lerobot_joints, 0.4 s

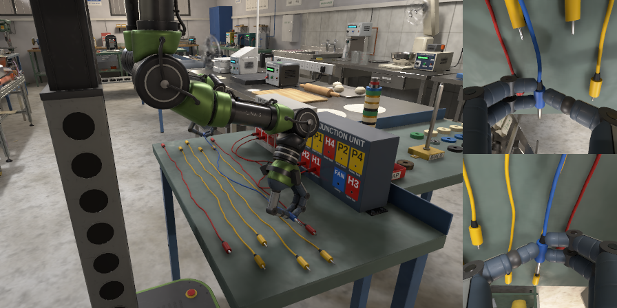R joints 2 -11 86 -19 -107 -15, 324 -284 837, 11 -15 -98, 96 27 6, 5, tips 0 -9 128, 12 14 129, -12 12 131. L joints 27 -7 82 -29 -95 -37, 325 414 835, 15 14 -98, -96 28 -11, 6, tips 0 12 128, 12 -11 130, -12 -12 130. Torso joints 819. Base. Camera -60 -850 1280, 35 86 -37, 92 -38 -1
{"right_j1.pos": 2.2, "right_j2.pos": -11.0, "right_j3.pos": 85.9, "right_j4.pos": -19.0, "right_j5.pos": -107.3, "right_j6.pos": -14.6, "right_grip.pos": 4, "right_thumb_x.pos": 0.0, "right_thumb_y.pos": -9.4, "right_thumb_z.pos": 127.5, "right_index_x.pos": 11.5, "right_index_y.pos": 14.0, "right_index_z.pos": 129.2, "right_middle_x.pos": -11.5, "right_middle_y.pos": 12.1, "right_middle_z.pos": 131.4, "left_j1.pos": 27.1, "left_j2.pos": -7.2, "left_j3.pos": 82.5, "left_j4.pos": -28.9, "left_j5.pos": -95.4, "left_j6.pos": -36.5, "left_grip.pos": 5, "left_thumb_x.pos": 0.0, "left_thumb_y.pos": 12.0, "left_thumb_z.pos": 127.8, "left_index_x.pos": 11.5, "left_index_y.pos": -11.4, "left_index_z.pos": 130.2, "left_middle_x.pos": -11.5, "left_middle_y.pos": -11.6, "left_middle_z.pos": 130.4, "t1.pos": 819.4, "forward.pos": 0.0, "left.pos": 0.0, "turn_left.pos": 0.0}

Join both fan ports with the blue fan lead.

{"right_j1.pos": -3.8, "right_j2.pos": -10.9, "right_j3.pos": 89.6, "right_j4.pos": -25.8, "right_j5.pos": -104.2, "right_j6.pos": -30.3, "right_grip.pos": 0, "right_thumb_x.pos": 0.0, "right_thumb_y.pos": -1.5, "right_thumb_z.pos": 122.7, "right_index_x.pos": 11.5, "right_index_y.pos": 10.0, "right_index_z.pos": 127.4, "right_middle_x.pos": -11.5, "right_middle_y.pos": 2.9, "right_middle_z.pos": 126.6, "left_j1.pos": 9.3, "left_j2.pos": -11.3, "left_j3.pos": 89.9, "left_j4.pos": -29.5, "left_j5.pos": -96.6, "left_j6.pos": -41.1, "left_grip.pos": 0, "left_thumb_x.pos": 0.0, "left_thumb_y.pos": 6.0, "left_thumb_z.pos": 124.8, "left_index_x.pos": 11.5, "left_index_y.pos": -5.7, "left_index_z.pos": 127.3, "left_middle_x.pos": -11.5, "left_middle_y.pos": -5.8, "left_middle_z.pos": 127.4, "t1.pos": 819.4, "forward.pos": 0.1, "left.pos": 0.0, "turn_left.pos": 0.0}
